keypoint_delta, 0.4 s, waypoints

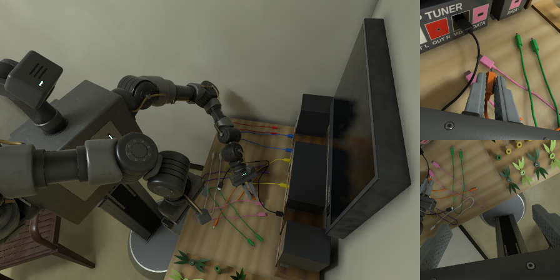R -135 617 223, 0 100 0, -56 0 -83, 110. L 52 1009 421, 35 64 -68, -89 -1 -46, 13. Base. Camera 1084, -11 80 59, 99 13 0

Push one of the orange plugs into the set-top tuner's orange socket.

R500500500 L531501538585501556549501558 B500500500
